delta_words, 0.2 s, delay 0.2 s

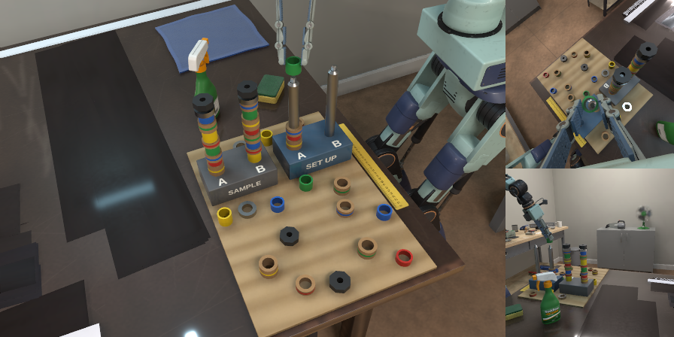R 45 511 781, -8 88 -47, -99 0 16, 32. Camera 834, -6 74 68, 100 8 0

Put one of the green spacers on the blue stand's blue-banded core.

R down 20 tipaway 0 close 4
